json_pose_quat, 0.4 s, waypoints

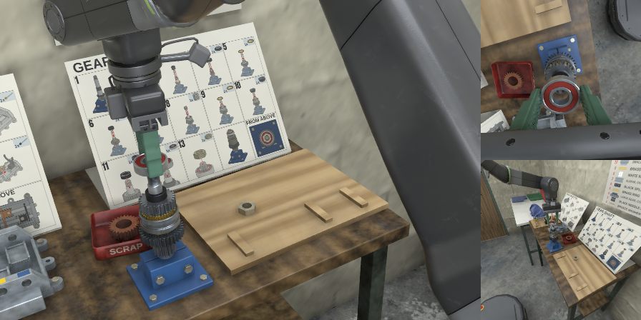R 677 86 227, 0 0 -100, -98 19 0, 49. Camera 4 316 614, 76 -42 -50, -52 -85 -6
{"arm": {"position": [0.677, 0.086, 0.227], "rotation": [0.001, 0.635, -0.772, 0.001], "gripper": 0.049}}

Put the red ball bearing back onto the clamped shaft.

{"arm": {"position": [0.677, 0.086, 0.217], "gripper": 0.039}}
